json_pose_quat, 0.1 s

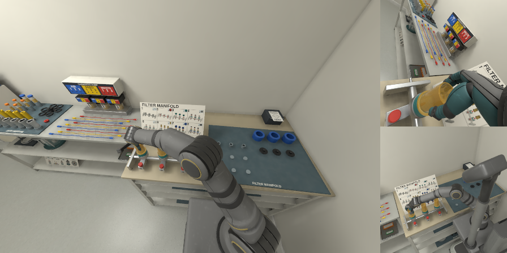R 389 496 973, -1 0 -100, 81 59 -1, 47, tips 13 9 105, 18 68 105, 4 68 105. Base. Camera 19 169 1550, 68 8 -73, 11 -99 0
{"arm": {"position": [0.389, 0.496, 0.973], "rotation": [0.004, -0.455, -0.890, 0.002], "gripper": 0.047, "thumb": [0.013, 0.009, 0.105], "index": [0.018, 0.068, 0.105], "middle": [0.004, 0.068, 0.105]}, "base": [0.000, 0.000, 0.000]}

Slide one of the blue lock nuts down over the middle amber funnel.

{"arm": {"position": [0.389, 0.496, 0.974], "gripper": 0.069, "thumb": [0.013, -0.003, 0.105], "index": [0.018, 0.081, 0.105], "middle": [0.004, 0.081, 0.105]}}
